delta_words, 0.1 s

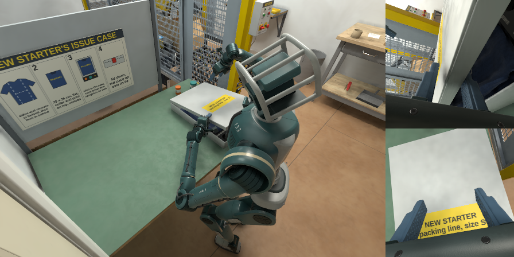R 153 629 1085, -29 90 33, 74 0 67, 74. L 112 771 866, 43 18 88, 3 98 -22, 33. Base. Camera 907, 1 70 71, 100 -2 0

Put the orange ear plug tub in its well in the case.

R right 0 tipaway 0 L right 7 away 7 cw 1 close 1 B500504509
